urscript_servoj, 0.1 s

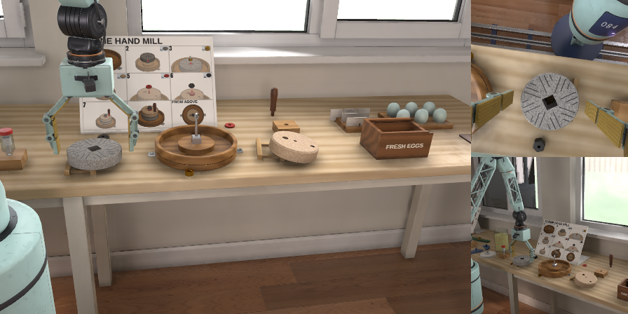R joints 27 24 144 0 12 -28, 423 -204 39, 0 0 -100, 0 100 0, 176. Torso joints 7. Base. Camera -761 -343 586, 88 -18 -43, -18 -98 4
servoj([0.4797, 0.4223, 2.5204, 0.0026, 0.2023, -0.4824])
rq_move(0)
set_torso([0.007])
set_base([0.000, 0.000, 0.0000])

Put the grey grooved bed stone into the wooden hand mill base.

servoj([0.4794, 0.4320, 2.5258, 0.0003, 0.1837, -0.4797])
